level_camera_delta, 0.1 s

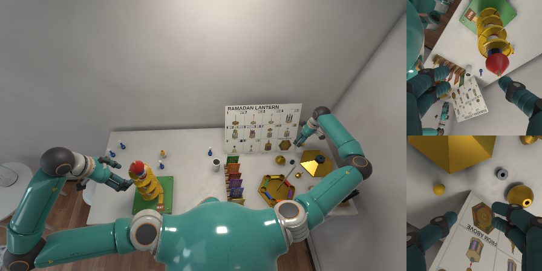R 529 982 648, -4 100 4, -72 0 -70, 45, tips 0 -32 145, 12 31 146, -12 31 147. L -287 672 307, 33 91 26, -62 0 78, 64, tips 0 41 145, 12 -40 146, -12 -40 147. Base. Camera 1112, -1 82 57, 100 1 0

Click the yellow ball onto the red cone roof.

R499499499500500500499t500500500i500500500m500500500 L499500499500500500501t500500500i500500500 B506478500
